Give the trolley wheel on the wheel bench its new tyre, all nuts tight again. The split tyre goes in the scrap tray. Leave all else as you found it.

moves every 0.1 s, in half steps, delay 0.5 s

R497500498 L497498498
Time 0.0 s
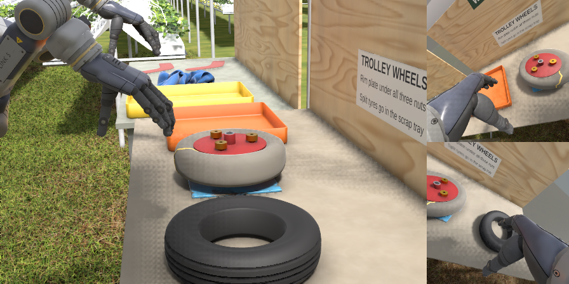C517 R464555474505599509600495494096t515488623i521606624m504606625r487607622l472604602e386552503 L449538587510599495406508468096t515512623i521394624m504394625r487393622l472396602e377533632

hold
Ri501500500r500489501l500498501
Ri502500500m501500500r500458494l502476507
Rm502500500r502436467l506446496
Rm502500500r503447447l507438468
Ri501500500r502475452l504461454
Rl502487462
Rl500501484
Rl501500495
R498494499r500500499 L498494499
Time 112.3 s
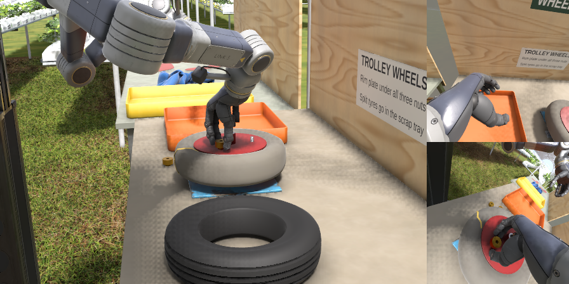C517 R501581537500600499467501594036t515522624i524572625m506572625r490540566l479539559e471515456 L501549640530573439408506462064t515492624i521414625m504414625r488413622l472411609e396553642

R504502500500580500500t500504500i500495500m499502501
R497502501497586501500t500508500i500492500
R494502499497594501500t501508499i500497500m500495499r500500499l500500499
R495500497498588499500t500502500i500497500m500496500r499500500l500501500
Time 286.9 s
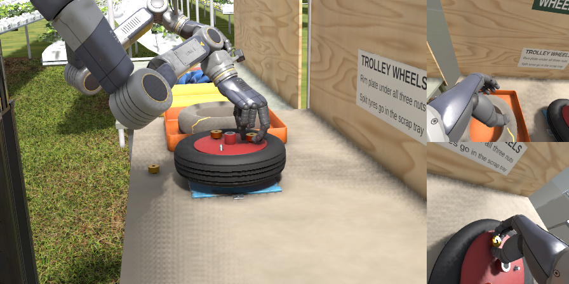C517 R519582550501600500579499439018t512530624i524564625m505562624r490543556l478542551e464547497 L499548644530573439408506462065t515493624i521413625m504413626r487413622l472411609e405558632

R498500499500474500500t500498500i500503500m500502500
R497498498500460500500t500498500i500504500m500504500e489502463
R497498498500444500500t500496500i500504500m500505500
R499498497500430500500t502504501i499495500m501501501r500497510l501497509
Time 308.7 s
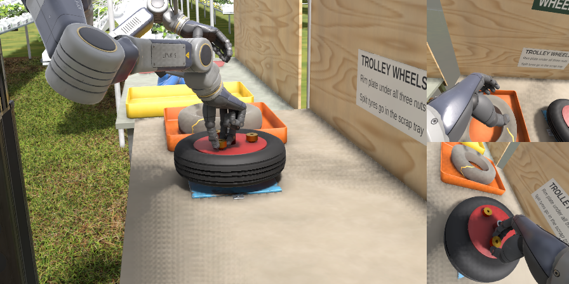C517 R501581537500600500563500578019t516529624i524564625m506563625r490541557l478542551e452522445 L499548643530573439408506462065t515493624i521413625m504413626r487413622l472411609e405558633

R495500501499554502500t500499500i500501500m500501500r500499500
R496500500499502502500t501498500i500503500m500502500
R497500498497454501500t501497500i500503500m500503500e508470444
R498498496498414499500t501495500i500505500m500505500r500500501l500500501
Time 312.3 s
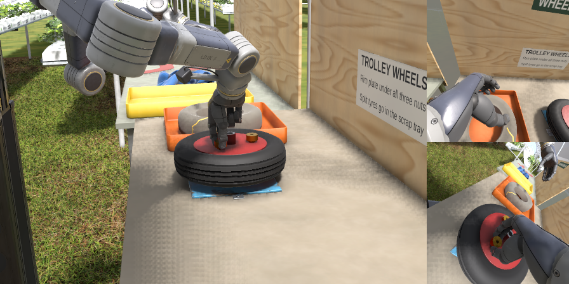C517 R501581537500600499489501599019t515530623i524564625m506564624r490540560l479540555e466515451 L499548643530573439408506462065t515493624i521413625m504413626r487413622l472411609e405558633

R498498499499588502500
R497498498498594499500
R497500498498604499500t503526490m500488494r500501499l500501499
R496502500499612502500t502521493i498489497m500490496
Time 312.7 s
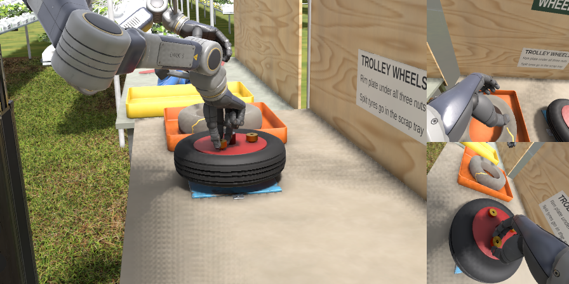C517 R501581537500600501547499588019t514530623i524564624m506565625r490541558l478541553e455518444 L499548643530573439408506462065t515493624i521413625m504413626r487413622l472411609e405558633

R497500501499596502500t500508498i499496499m500496499l501500500
R497502501497570501500t500499500i500501500m500501500r500499501l500499501
R498502499497538501500t501498500i500502500m500502500
R497502498497514501500t501498500i500504500m500503500
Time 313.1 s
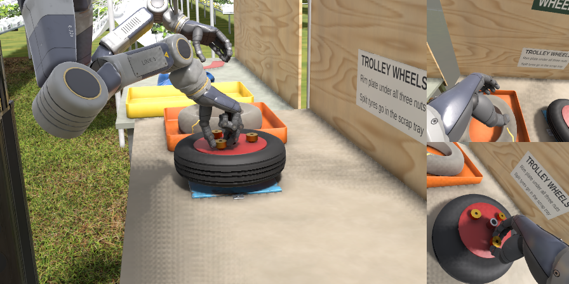C517 R501581537500600501591499541019t517530623i524564625m506564624r490541557l478541552e443537453 L499548643530573439408506462065t515493624i521413625m504413626r487413622l472411609e405558633

Rt501497500i500505500m500504500
Rt500494500i500505500m500505500r500500503l501499502
Rm500504500l501499504
Rt499497500i500502500m500503500l501499503
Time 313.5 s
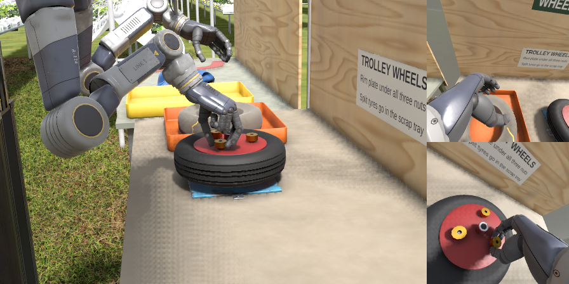C517 R501581537501600501598500479022t515528624i524565625m506565625r490541557l478541552e438554475 L499548644530573439408506462065t515493624i521413625m504413626r487413622l472411609e405558633

R497500498500488500500r500499506e505492484
R497500498500468500500i500501500l500500502
R498498496500438500500r500500504
R498496496500408500500r500500502e518430392
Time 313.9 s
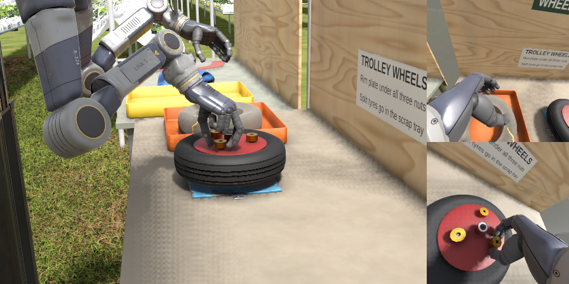C517 R501581537501600500597499476030t516525624i524569625m506569625r490541558l478541552e438555478 L499548643530573439408506462065t515493624i521413625m504413626r487413622l472411609e405558633

R499496495500394500500l500500502
R499496497500398500500r500500501
R502496501502404501500
R502496504502412501500l501500501
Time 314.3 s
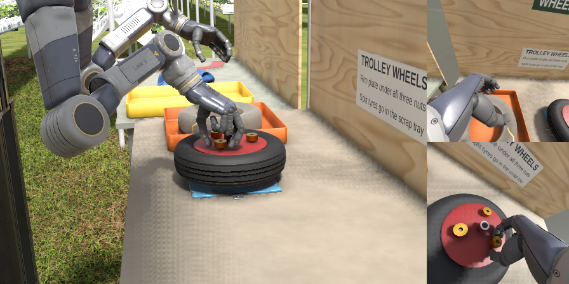C517 R501582537500600500600500493035t515522624i524572625m506572625r490540564l478540556e438554473 L499548644530573439408506462065t515493624i521413625m504413626r487413622l472411609e405558633

R501496503502422501500
R498498503503426499500i500501501
R495498504503424499500l500499501e542464511
R491500507500422500500
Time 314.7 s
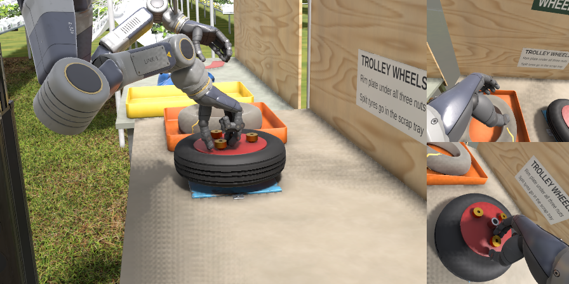C517 R500581536500600499577500563035t515522624i524572625m506572625r490540566l478540558e444536451 L499548643530573439408506462065t515493624i521413625m504413626r487413622l472411609e405558633

R490500508500420500500m502507502
R490502508499408502500m502509503
R493502508499390502500m502508502e572502571
R498500503499382502500m500501500e583486587
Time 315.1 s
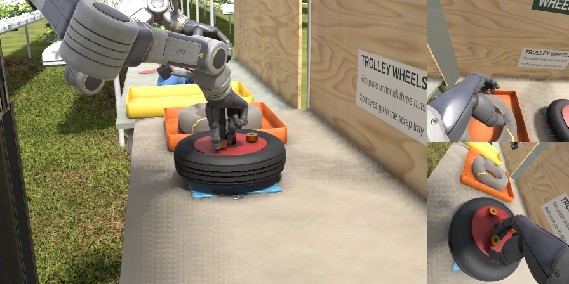C517 R502581536500600499536500593034t515522624i524572625m505569624r490540566l479540559e458514444 L499548643530573439408506462065t515493624i521413625m504413626r487413622l472411609e405558633

R500500500500380500500i500498499m499498499
R498500499500380500500t500508500i500494499m499488499e570478602
R497500498500380500500t500510501i500494500m500488500
R498500499498398499500m500495500e543476588
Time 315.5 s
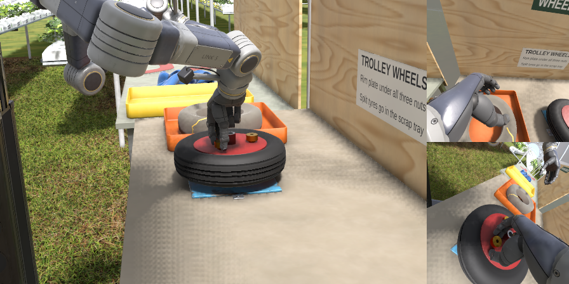C517 R501581536501600500475500597036t515522624i524572626m507573626r490540566l479539560e466514451 L499548643530573439408506462065t515493624i521413625m504413626r487413622l472411609e405558633

R497500501498424499500t500499500i500496500m500499500
R497500498498468499500t500502499i500499500m500498499
R498500496500518500500t500514496i499494498m500491497r500500498l500500498
R498500496500564500500t501524492i498491497m499488495r500500497l501500497e481512454
